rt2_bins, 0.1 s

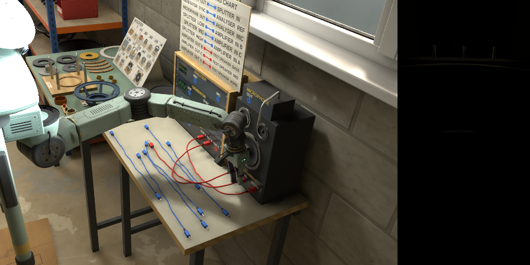R 838 -228 55, 21 0 -98, 1 -100 0, 14. Base. Camera 68 -1115 954, 47 71 -52, 86 -51 7

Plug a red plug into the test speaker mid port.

0 128 128 128 128 128 128 204 128 128 128
